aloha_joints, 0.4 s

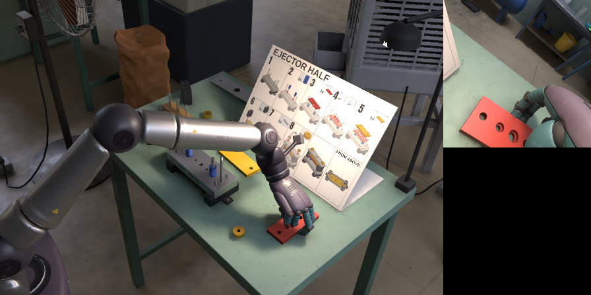R joints 1 52 -5 60 -36 62 90, 699 -154 15, 1 -1 -100, 20 -98 1, 48, tips 15 12 124, 23 75 125, 6 75 125, -10 40 61, -21 40 54. Torso joints 555. Base. Camera 153 -757 918, 37 67 -64, 87 -49 0
[0.026, 0.900, -0.094, 1.044, -0.635, 1.085, 1.571, 0.50, 0.015, 0.012, 0.124, 0.023, 0.075, 0.125, 0.006, 0.075, 0.125, -0.010, 0.040, 0.061, -0.021, 0.040, 0.054, 0.555, 0.000, 0.000, 0.000]

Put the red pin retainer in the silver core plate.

[0.023, 0.828, -0.090, 1.005, -0.619, 1.172, 1.487, 0.34, 0.017, 0.046, 0.117, 0.022, 0.060, 0.122, 0.005, 0.061, 0.121, -0.010, 0.041, 0.057, -0.021, 0.040, 0.052, 0.555, 0.000, 0.000, 0.000]
